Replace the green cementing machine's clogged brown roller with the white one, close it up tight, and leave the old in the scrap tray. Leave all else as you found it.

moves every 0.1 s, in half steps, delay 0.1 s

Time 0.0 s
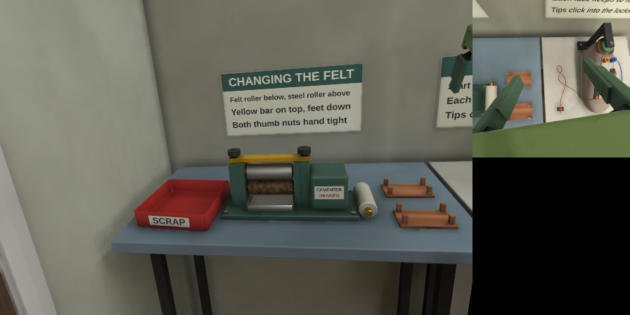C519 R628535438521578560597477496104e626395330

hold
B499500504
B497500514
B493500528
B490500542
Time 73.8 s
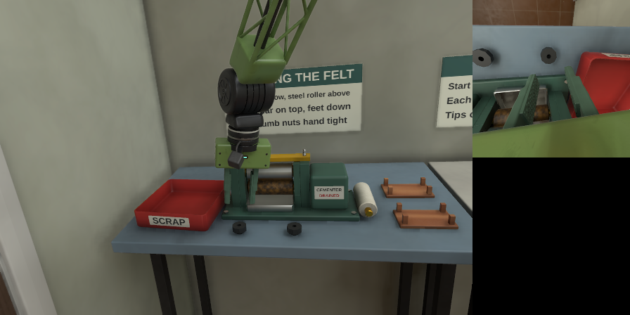C519 R495586423481598504402481505043e552441354

R512454530486572527500
R516454533484572527500
R516456533479570527500
R515458535476568529500
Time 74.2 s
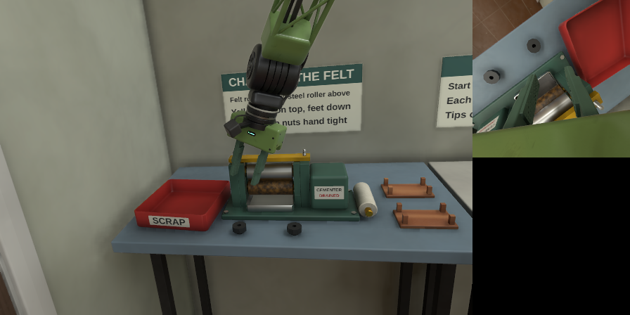C519 R498576430464593506425467558043e562436355

R518458536473568529500
R518458536471566530500
R519462538469564529500
R521468541465562531500
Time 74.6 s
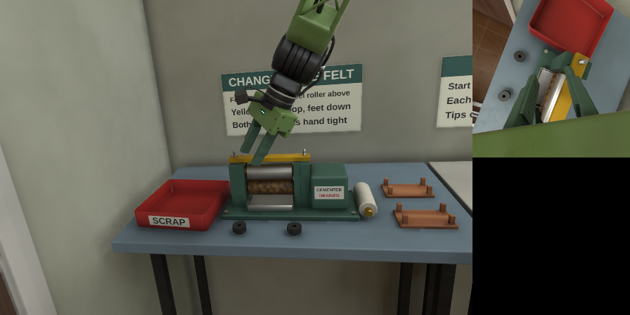C519 R502567438448585509472473592043e571433357

R521484541462558530500
R519504538463554528500
R511530526473540521500
R506548513482522513500
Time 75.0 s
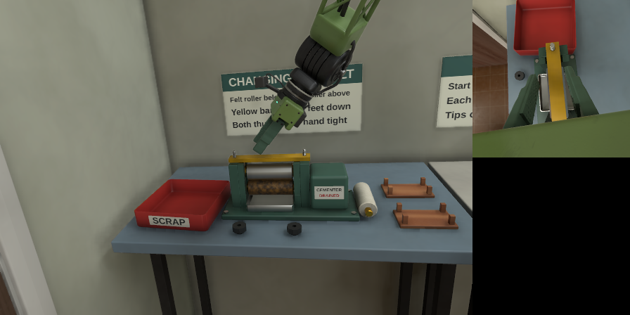C519 R506567446436576512513496599043e577437363

R500544504493510507500
R500530500499504503469
R502514499
R500506500
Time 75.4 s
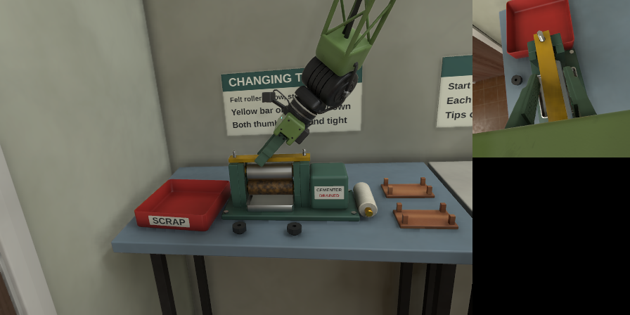C519 R506575446434574512518500598028e576441367

R500502500
hold
hold
R500488500
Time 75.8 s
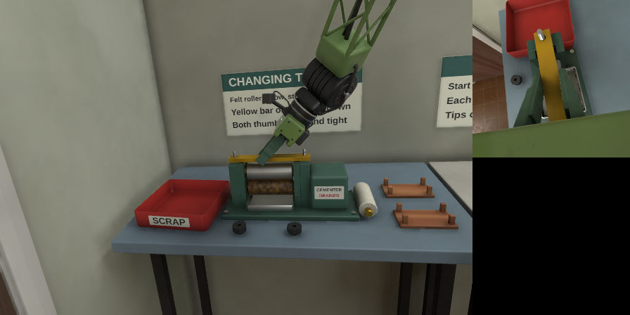C519 R506575446434574512518500598025e576441367

R500472500
R501452502
R501448509
R501464528
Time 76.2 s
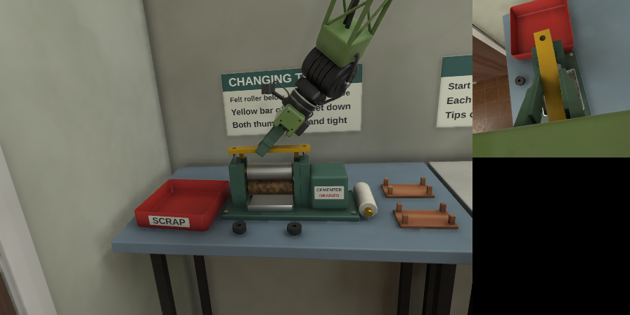C519 R506566447434574512518500598025e578437364

R501490547
R501522563
R502544574
R502560579
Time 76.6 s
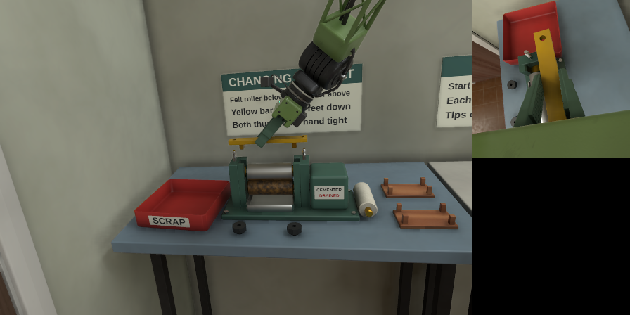C519 R507570460434574512518500598025e578445371

R503564576
R502568572
R502574567
R502580556
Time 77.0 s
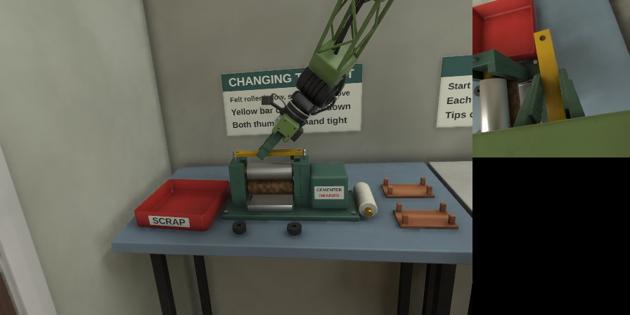C519 R507585475434574512518500598025e577463385

R500580542
R499566522
R500548507
R500530500
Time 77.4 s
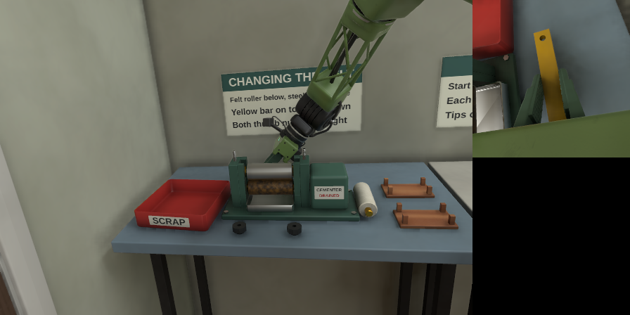C519 R507599481434574512518500598025e576475392

R500522500
R500510500
hold
hold
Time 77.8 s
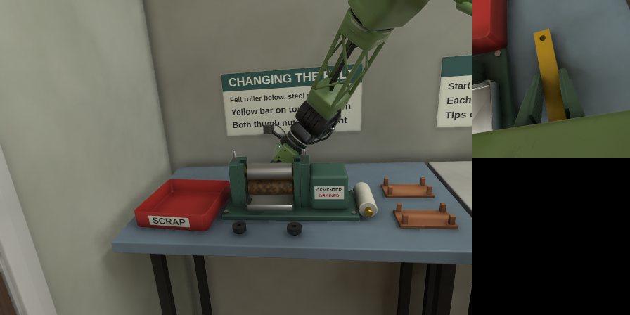C519 R507602481434574512518500598025e576477393

R500498500500500500513
hold
hold
hold
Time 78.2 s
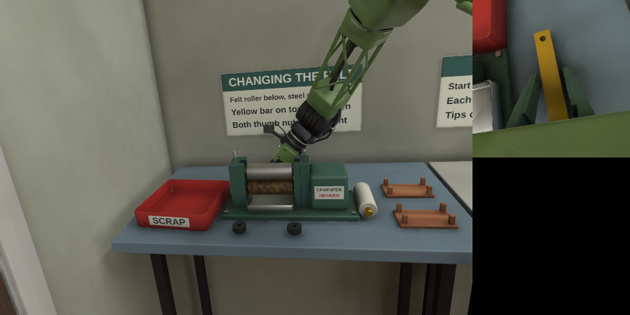C519 R507602481434574512518500598038e576477393

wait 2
R500486500500500500514
R501466497
R500436488499500498500
R500418477499500494500
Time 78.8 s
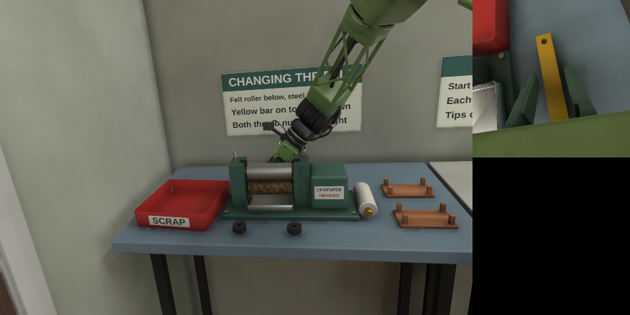C519 R507597481434574512518500598052e577472390

R499414456499500491500
R499420437498500489500
R497428424498498489500
R498438414498498489500
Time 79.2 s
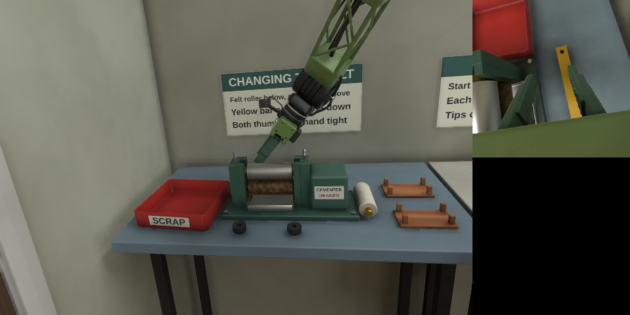C519 R507579470439578512518499598052e576453377

R497454408496500490500
R495468409496500490500
R498496428497500492500
R497526450499500494500
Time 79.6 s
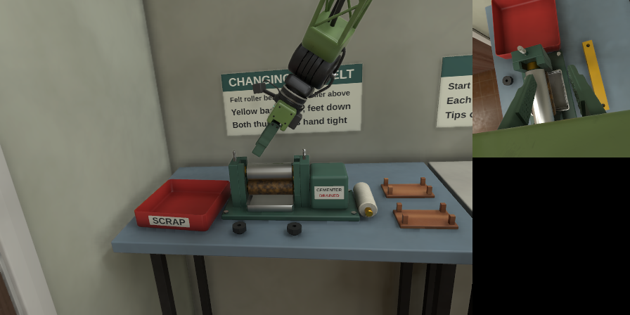C519 R506570451444582511518500598052e574440365

R500552477
R500558493499498498500
R502548499
R499532498499500498470
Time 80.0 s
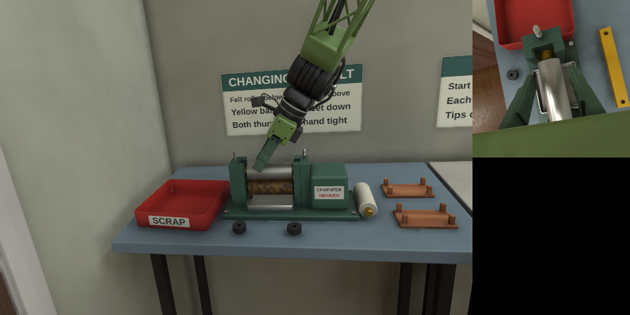C519 R506580446446584510517500598052e572444367

R500516500
R498508501500500500500
hold
R501500502
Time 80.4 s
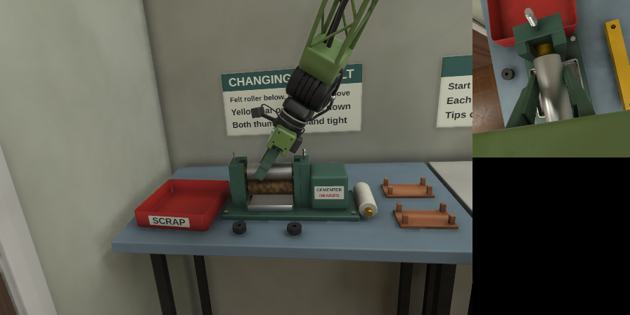C519 R506583446446584509518500598039e571445368

hold
hold
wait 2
R501486502
R501468502
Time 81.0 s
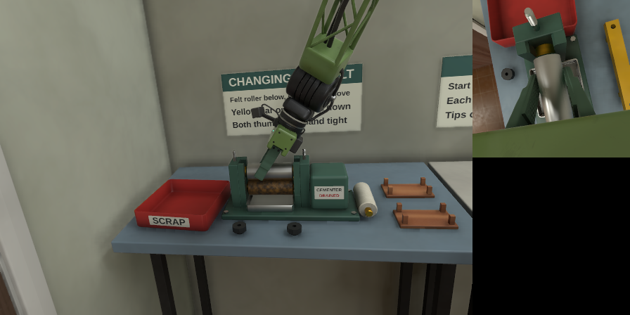C519 R506583446446584509518500598038e571445368

R500446500
R501432502
R504420500
R510408496
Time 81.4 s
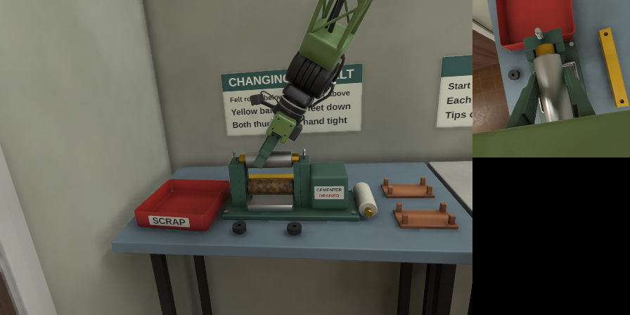C519 R506572446446584510518500598038e574437362

R524406490
R544414484
R568438477
R585466471
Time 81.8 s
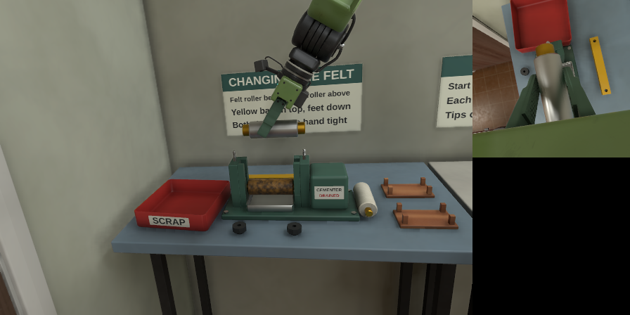C519 R513553443446584510518500598038e582426353

R592498466
R594518465
R592532466
R590540467
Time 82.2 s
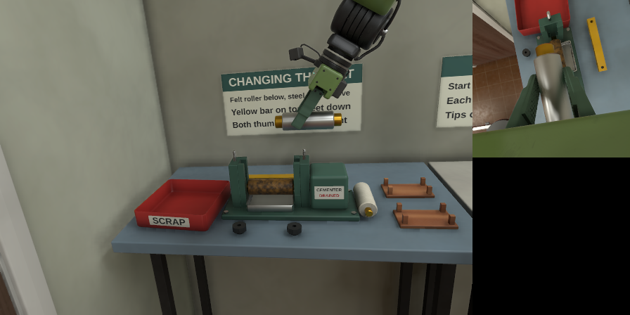C519 R533554436446584510518500598038e593420350

R589546468
R585552471
R583552470
R583554470
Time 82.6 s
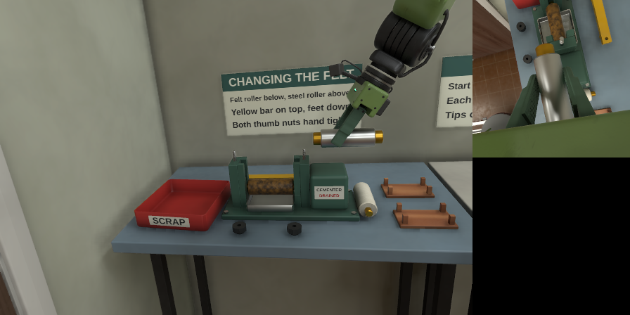C519 R552565429446584510518500598038e602421353

R583556470
R583556470
R580556469
R580556469
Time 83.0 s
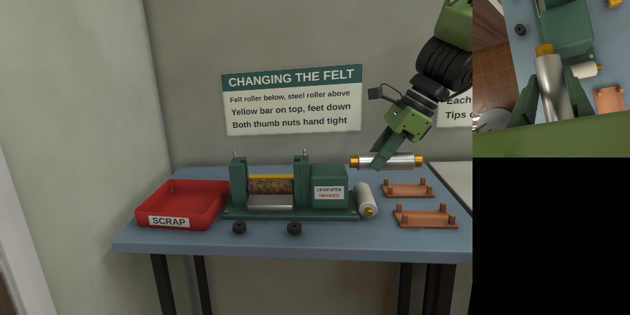C519 R569577422446584510518500598038e612425359

R573556473
R562552478
R538542486
R517528494
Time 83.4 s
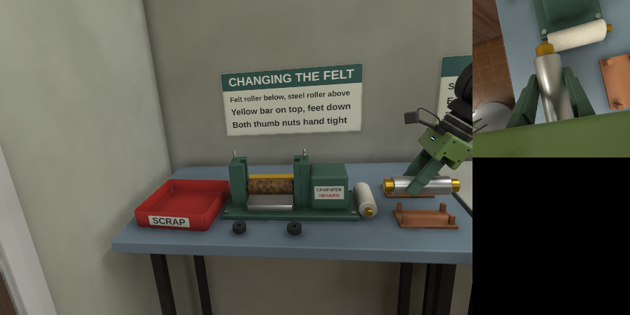C519 R584590417446584510518500598038e620431366

R503514498
hold
hold
hold
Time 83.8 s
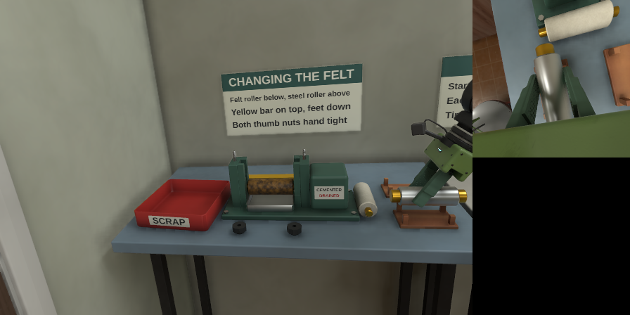C519 R585593417446584510518500598038e620432368

hold
R501506497
R501516497
R501524497
R501526497
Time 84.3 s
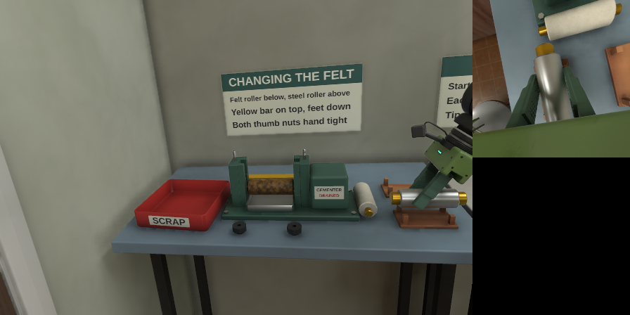C519 R585595416446584510518500598038e620435370

R500524500
R500516500
R502506499
hold
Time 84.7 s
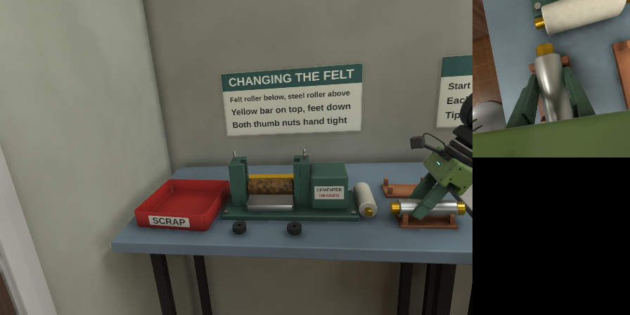C519 R585600416446584510518500598038e620438373

hold
R500498500
R500500500500500500512
hold
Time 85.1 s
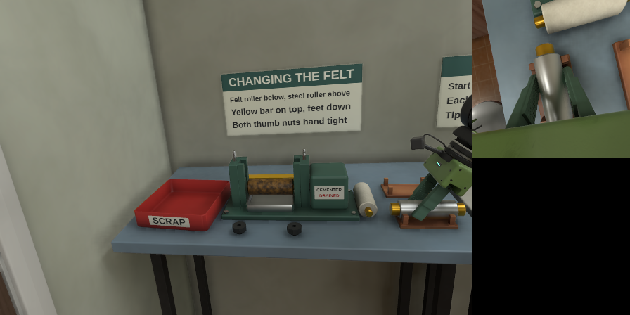C519 R585600416447584510518500598041e620438373

hold
hold
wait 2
R500486500
R498468501500500500503
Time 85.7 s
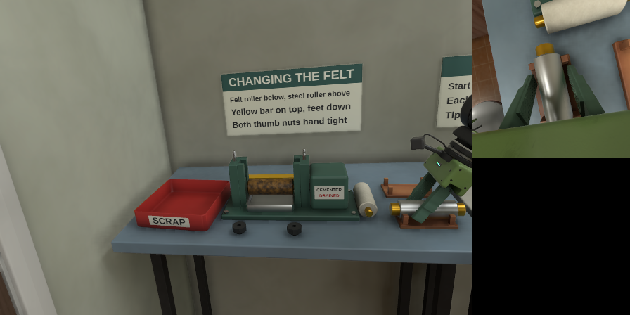C519 R585600416447584510518500598051e620437372

R494444501500502500503
R487428506500500500503
R467420511499500498503
R446426519500500496503
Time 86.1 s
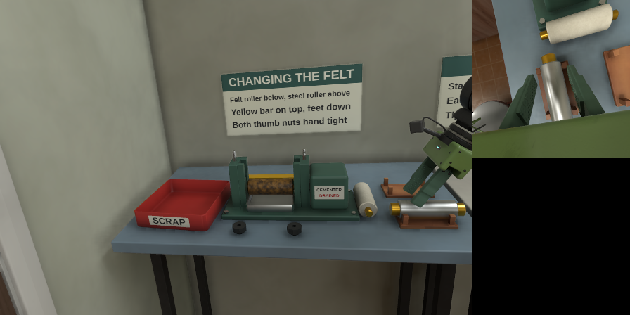C519 R583587417447584510518500598051e618427362

R427438527500500496500
R417448530500500496500
R410460533500500496500
R406466535500500496500
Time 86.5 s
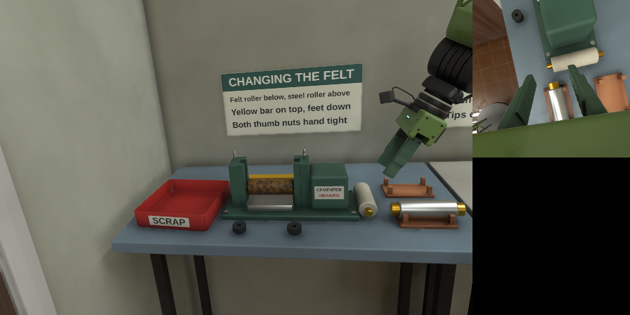C519 R566574423450586509518500598054e606422355

R406470535
R406470535501500497500
R408472534500500496500
R405472533
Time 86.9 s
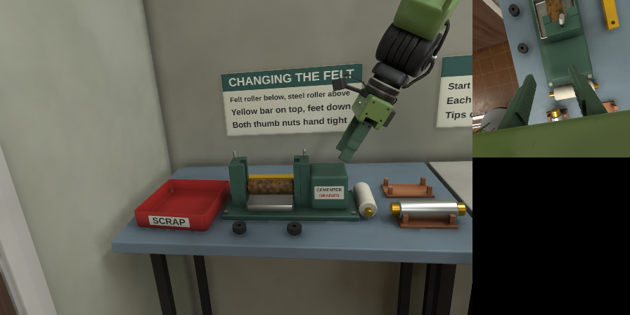C519 R546567431453588509518500598054e594423354

R406476535501500497500
R406478535500500496500
R403484534
R403494534501502497500
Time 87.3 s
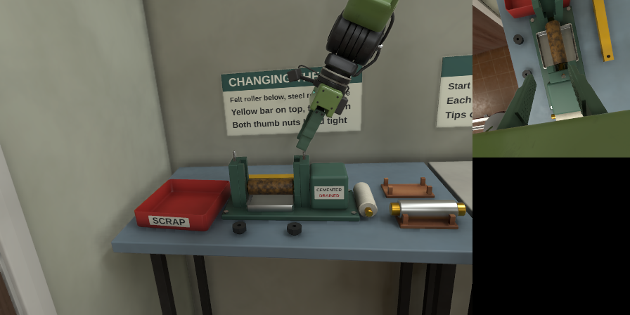C519 R525562439456589508518500598054e582427355

R410516533501502497500
R417536530501500497500
R444560523
R468578513499500498500
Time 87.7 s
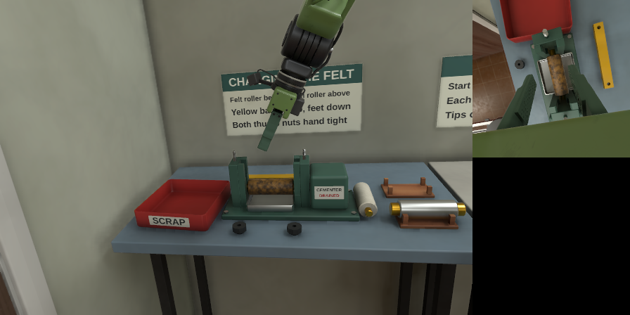C519 R506567445458590508518500598054e570438361

R489582505
R496578500
R500568500
R500560500
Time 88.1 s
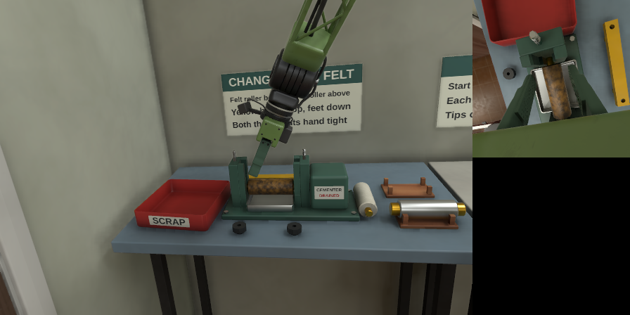C519 R504584447459591507518501598054e566447368

R502546499
R502530499500500500474
R500514500
R500506500
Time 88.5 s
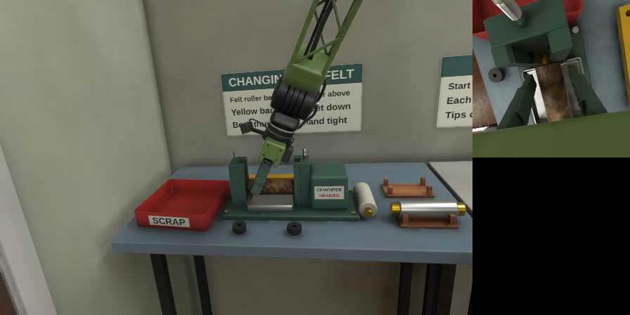C519 R504593446458591507518501598049e564451371

hold
hold
hold
hold
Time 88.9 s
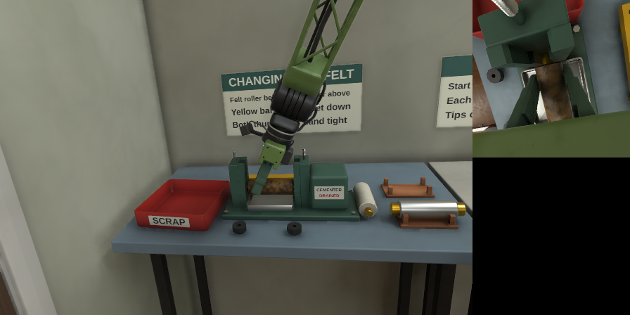C519 R504594446458591507518501598038e564452371

R501486502
R501468502
R501442502
R501422502
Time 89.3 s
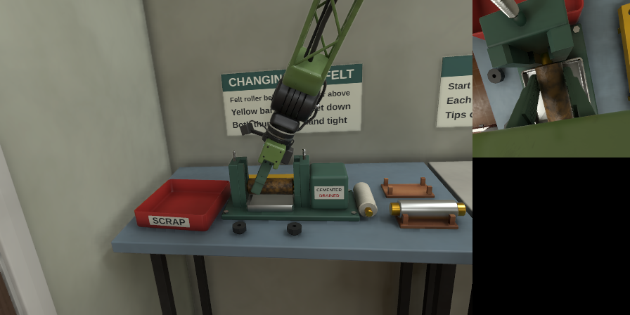C519 R504592446458590507518501598038e565449369

R506400501
R506398501
R504402500502500499500
R500406500
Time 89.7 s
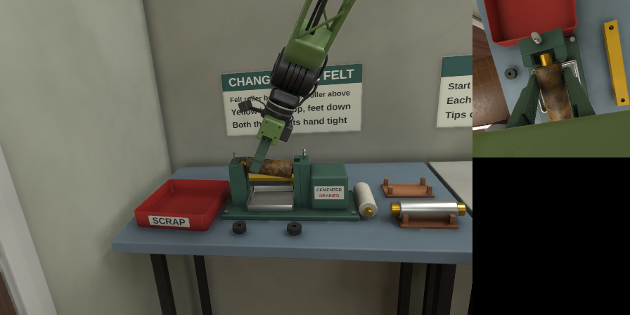C519 R504575447458590507518501598038e568440363

R491396501
R469420503501502497500
R445446506499504498500
R424460507500504500500
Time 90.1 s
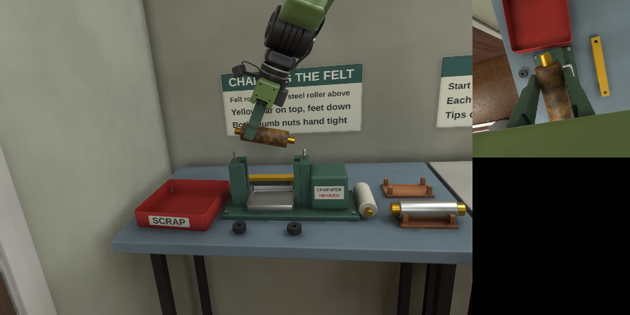C519 R499556447459591508519500598038e568434356

R411486508
R402516509501504502500
R405536510
R409544509500504500500
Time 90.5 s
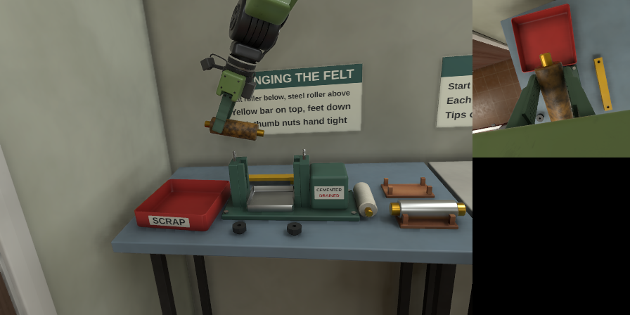C519 R480556449459591509522500598038e556442358

R412554510500504500500
R415560508501504502500
R422564506501504502500
R432574507500504500500
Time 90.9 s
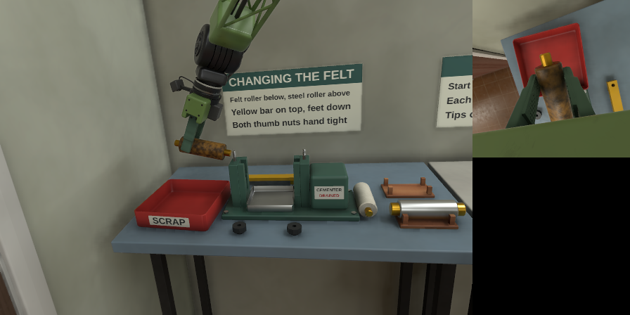C519 R461568451459591510525500597038e543456362

R447582505
R464580503502502499500
R480562503
R493540500501502502500
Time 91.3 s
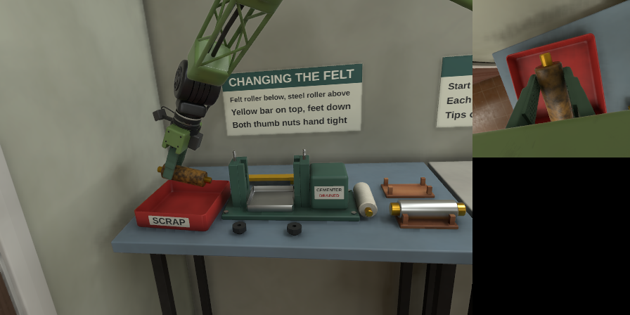C519 R450585452460591511526500596038e534469366

R500516500
hold
R500500500499500498500
hold
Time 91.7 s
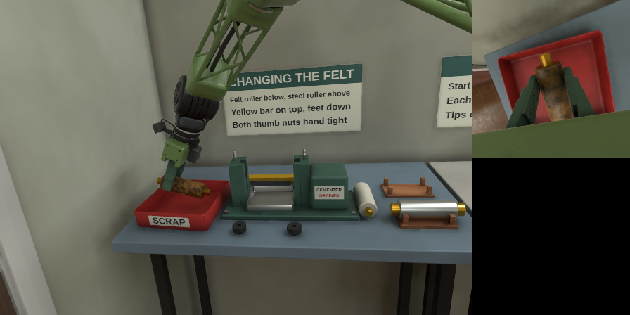C519 R450589452459591512527500596038e534470367

hold
R502500499500500496500
R502500499497500488500
R502502496495500480500
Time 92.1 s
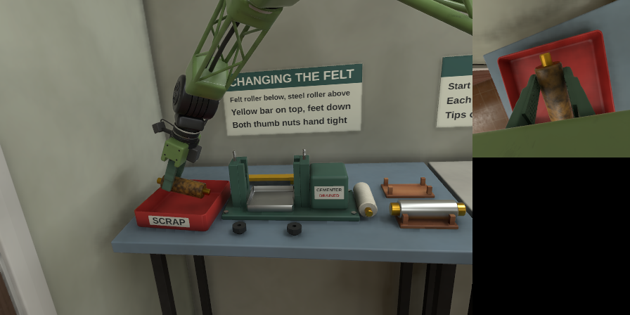C519 R450589452462592511527500596038e533471367

R503502498494500475500
R504500500493500478500
R503500501495500484500
hold
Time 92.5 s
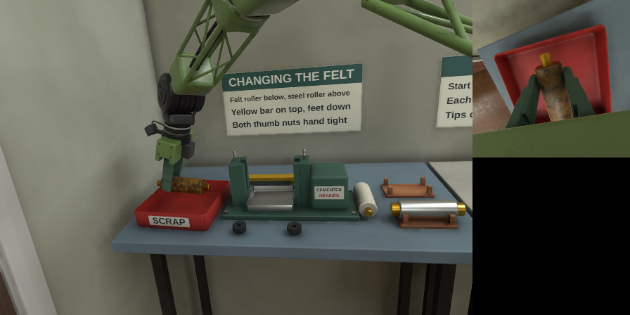C519 R450589452476597506527500596038e529476367

R499498498501500497500
hold
hold
hold
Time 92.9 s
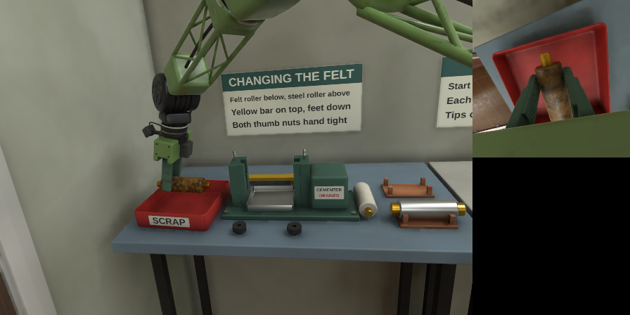C519 R450589452479598506527500596038e528477367

R500504500
R500508500
R500510500
R502510499
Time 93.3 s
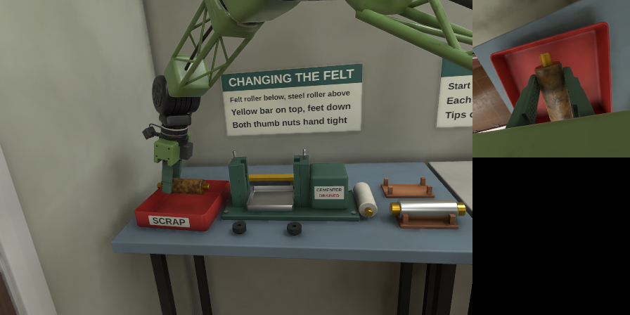C519 R450591452479597506527500596038e528478367

R500510500
R500510500
R500510500
R502510499
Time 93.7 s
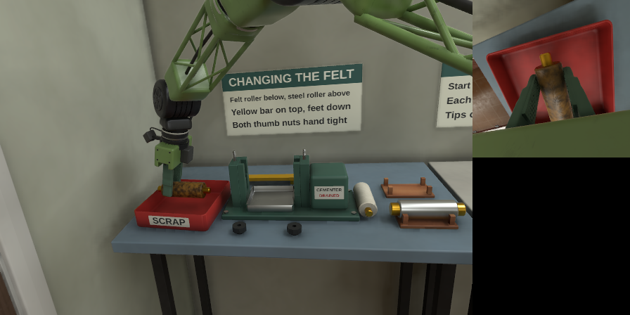C519 R450593452479597506527500596038e528479367

R502512499
R500510500
R500510500
R500510500
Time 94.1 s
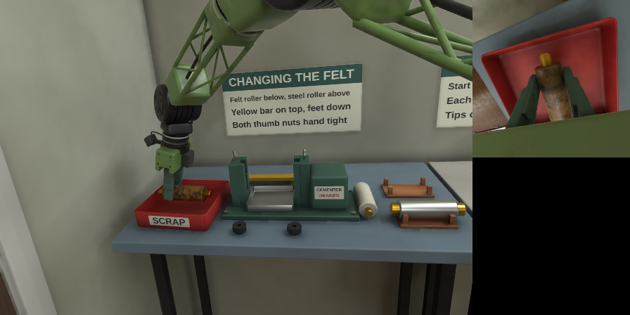C519 R450596452479597506527500596038e527480368

R500510500
R500510500
R502510499
R500510500
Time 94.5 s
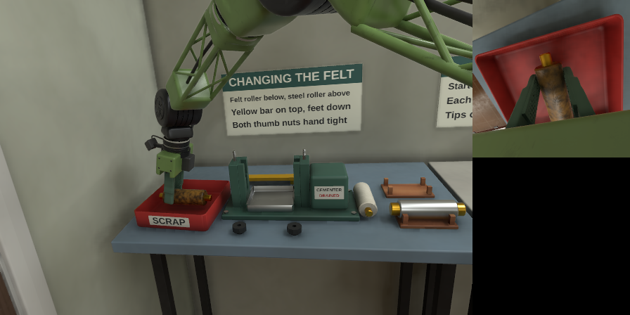C519 R450599452479597506527500596038e527481369

R500510500
R500508500
R500508500
R500510500
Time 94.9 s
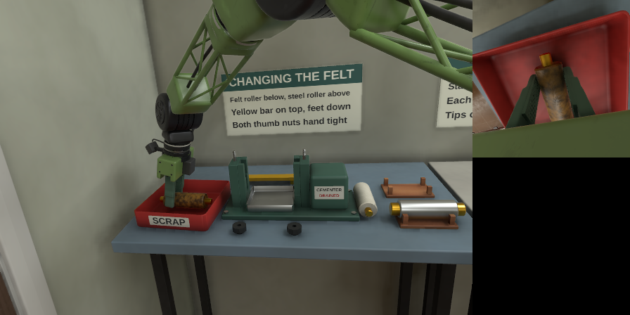C519 R450601452479597506527500596038e527483369

R502512499
R502510499
hold
R500500500
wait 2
